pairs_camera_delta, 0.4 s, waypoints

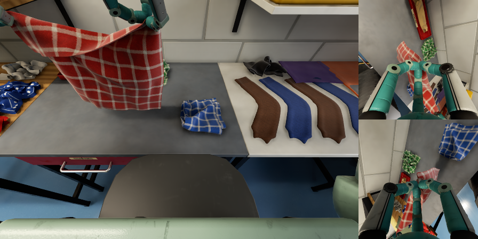R -61 -187 246, 0 -3 100, -21 98 3, 0, tips 0 -8 143, 8 4 142, -6 -1 141. L -332 -188 248, 0 -3 100, -20 -98 -3, 0, tips 0 9 143, 5 -1 141, -5 -3 142. Base. Head 0 52. Camera 1208, 0 -62 -78

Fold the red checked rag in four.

R: position x=+1 y=-1 z=+1 grip=+18 thumb thumb_x=+0 thumb_y=+19 thumb_z=-13 index index_x=-26 index_y=-15 index_z=-21 middle middle_x=+23 middle_y=-10 middle_z=-19 | L: position x=+2 y=-1 z=+0 grip=+19 thumb thumb_x=+0 thumb_y=-19 thumb_z=-12 index index_x=-24 index_y=+12 index_z=-20 middle middle_x=+24 middle_y=+14 middle_z=-20 | base forward=+0 left=+1 turn_left=+0.0
